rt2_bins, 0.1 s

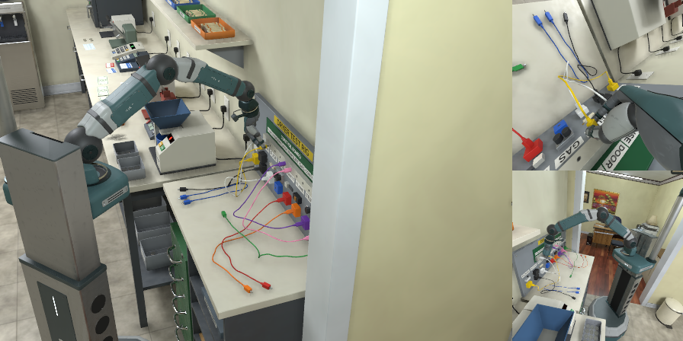R 668 -282 1058, -3 -64 -77, 52 65 -56, 2, tips 16 34 125, 17 58 126, 7 45 63. Base. Camera -946 -1194 2007, 75 44 -50, 50 -86 0

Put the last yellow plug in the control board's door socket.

0 129 127 128 128 128 128 255 128 128 128 128 128 128 128 128 128 128 128 128
